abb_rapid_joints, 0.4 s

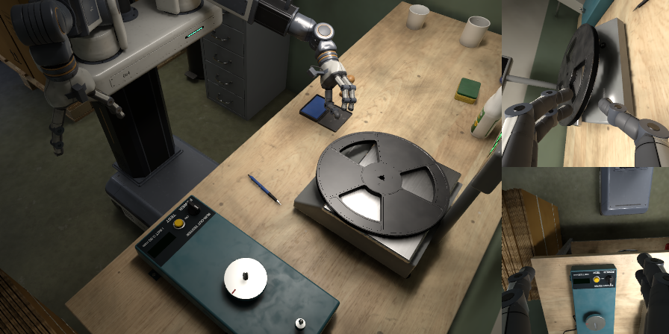R joints 37 115 34 0 -115 -127, 382 -417 311, 0 0 -100, 0 100 0, 126, tips 0 -75 146, 12 74 147, -12 74 147. L joints 14 76 88 74 -51 -74, 704 143 152, 72 -59 -36, -46 -1 -89, 32, tips 0 25 145, 12 -24 146, -12 -24 146. Torso joints 708. Camera 1014 -648 897, -40 49 -78, 78 63 0
T_ROB_R: MoveAbsJ [36.7,114.6,34.2,0.0,-114.6,-126.7], vmax, fine, tool0;
T_ROB_R: g_MoveTo 126.1;
T_ROB_R: Set_thumb [0.0,-74.9,145.6];
T_ROB_R: Set_index [11.5,73.6,146.7];
T_ROB_R: Set_middle [-11.5,73.6,146.8];
T_ROB_L: MoveAbsJ [13.9,75.6,88.3,74.1,-51.0,-74.5], vmax, fine, tool0;
T_ROB_L: g_MoveTo 31.9;
T_ROB_L: Set_thumb [0.0,25.4,144.8];
T_ROB_L: Set_index [11.5,-23.6,145.8];
T_ROB_L: Set_middle [-11.5,-23.6,145.8];
Set_torso [707.5];

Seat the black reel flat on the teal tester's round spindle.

T_ROB_L: MoveAbsJ [11.7,69.9,103.4,88.4,-43.9,-100.9], vmax, fine, tool0;
T_ROB_L: g_MoveTo 37.1;
T_ROB_L: Set_thumb [0.0,28.0,145.4];
T_ROB_L: Set_index [11.5,-26.7,146.3];
T_ROB_L: Set_middle [-11.5,-26.7,146.3];
